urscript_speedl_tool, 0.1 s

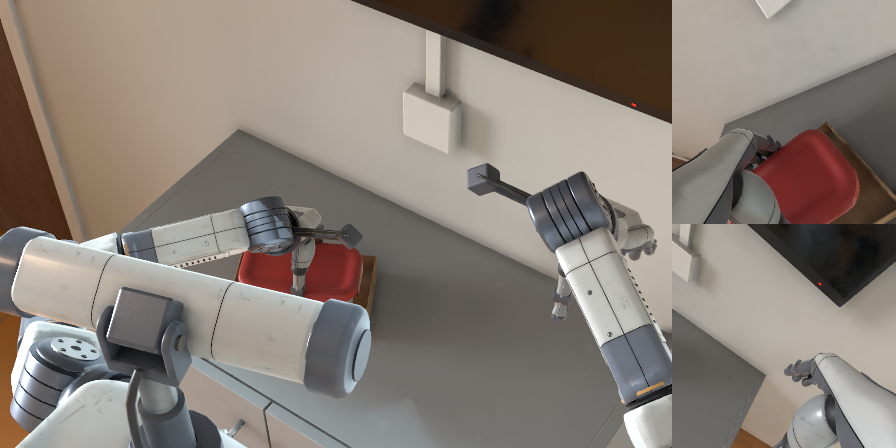R 219 923 798, 0 100 0, 60 0 80, 96, tips 15 -12 123, 21 106 124, 4 106 125, -13 107 122, -28 104 102. L -108 1181 1055, -1 100 0, -19 0 -98, 95, tips 15 10 123, 21 -100 126, 4 -98 125, -12 -98 122, -28 -95 107. Camera 1247, -4 72 69, 100 6 0

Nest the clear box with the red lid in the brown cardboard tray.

speedl(in_tool([0.000, 0.000, 0.000, 0.00, 0.00, 0.00]), a=5) # right
rq_move(0) # right
set_thumb([0.000, 0.000, 0.000]) # right
set_index([0.000, 0.000, 0.000]) # right
set_middle([0.000, 0.000, 0.000]) # right
set_ring([0.000, 0.000, 0.000]) # right
set_little([0.000, 0.000, 0.000]) # right
speedl(in_tool([0.003, 0.001, 0.015, 0.00, 0.00, 0.00]), a=5) # left
rq_move(43) # left
set_thumb([0.000, 0.000, 0.000]) # left
set_index([0.000, 0.000, 0.000]) # left
set_middle([0.000, 0.000, 0.000]) # left
set_ring([0.000, 0.000, 0.000]) # left
set_little([0.000, 0.000, 0.000]) # left
